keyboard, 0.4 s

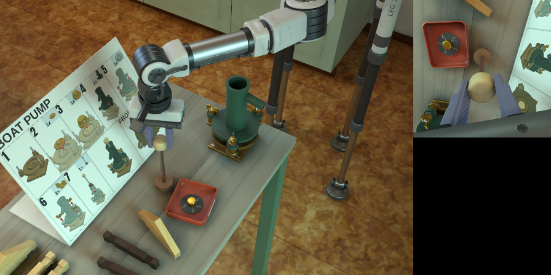R -103 861 776, 1 100 -1, -99 1 13, 33. Camera 1787, 0 74 68, 100 0 0

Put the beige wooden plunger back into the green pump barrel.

> d2 r41 w2 x10
